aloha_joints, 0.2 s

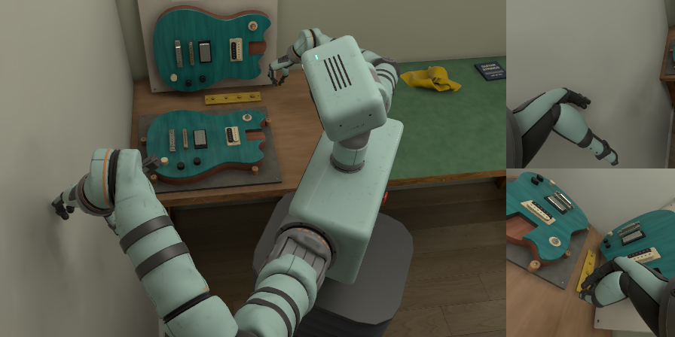R joints -12 71 11 78 -102 64 121, 350 -609 115, 0 -1 -100, 97 25 -1, 1, tips 13 32 104, 19 46 105, 3 45 105. L joints 17 123 21 108 144 -94 60, 345 342 544, 0 0 -100, -100 0 0, 81, tips 13 10 103, 18 -89 104, 4 -90 105. Torso joints 395. Base. Camera -67 665 1223, 24 -60 -76, -92 -39 2
[0.291, 2.149, 0.373, 1.889, 2.522, -1.641, 1.056, 1.00, 0.013, 0.010, 0.103, 0.018, -0.089, 0.104, 0.004, -0.090, 0.105, -0.207, 1.236, 0.185, 1.360, -1.777, 1.112, 2.111, 0.01, 0.013, 0.032, 0.104, 0.019, 0.046, 0.105, 0.003, 0.045, 0.105, 0.395, 0.000, 0.000, 0.000]

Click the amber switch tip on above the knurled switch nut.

[0.292, 2.148, 0.373, 1.889, 2.522, -1.641, 1.056, 1.00, 0.013, 0.010, 0.103, 0.018, -0.089, 0.104, 0.003, -0.090, 0.105, -0.169, 1.234, 0.124, 1.474, -1.807, 1.105, 2.167, 0.00, 0.014, 0.042, 0.101, 0.018, 0.040, 0.103, 0.003, 0.041, 0.103, 0.395, 0.000, 0.000, 0.000]
